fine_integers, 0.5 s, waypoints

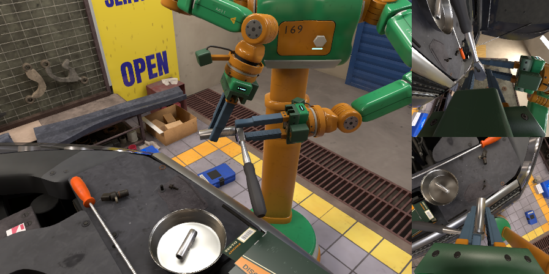R 390 -209 1001, 8 -39 -92, -97 -23 2, 20. L 378 -152 998, 21 -98 -3, 12 -1 99, 27. Camera 941 -138 1372, -81 -13 -57, -12 99 -5
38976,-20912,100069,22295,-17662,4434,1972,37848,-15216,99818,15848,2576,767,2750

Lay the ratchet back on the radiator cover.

38948,-20649,100681,22280,-17683,4438,3372,37819,-15130,99858,15832,2518,830,1749
